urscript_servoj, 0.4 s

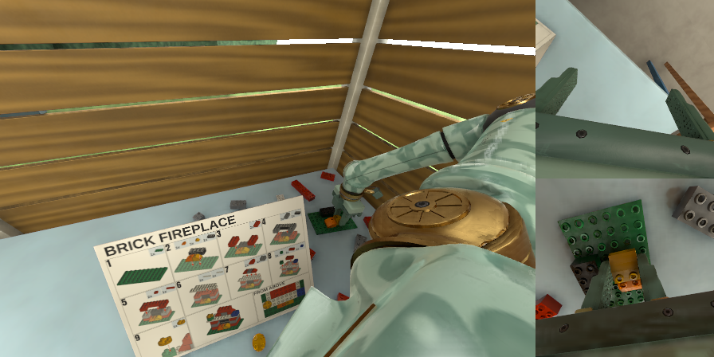R joints 61 109 -96 115 95 -52 -30, 231 -545 775, 0 0 -100, -79 61 0, 31. L joints 106 73 -78 137 147 -125 109, 351 290 1010, 0 0 -100, 0 100 0, 110. Torso joints 263. Base. Head -48 40. Camera 155 -64 1309, 51 -57 -64, -74 -67 0
servoj([1.0644, 1.9095, -1.6750, 2.0138, 1.6667, -0.9153, -0.5184]) # right
rq_move(184) # right
servoj([1.8520, 1.2807, -1.3652, 2.3847, 2.5655, -2.1820, 1.8975]) # left
rq_move(0) # left
set_torso([0.263])
set_base([0.000, 0.000, 0.0000])
set_head([-0.8395, 0.6990])

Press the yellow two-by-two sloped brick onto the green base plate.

servoj([1.0581, 1.8898, -1.6879, 2.0023, 1.6456, -0.8941, -0.5093]) # right
rq_move(207) # right
servoj([1.8523, 1.2794, -1.3657, 2.3842, 2.5656, -2.1824, 1.8987]) # left
set_base([0.000, 0.000, 0.0002])
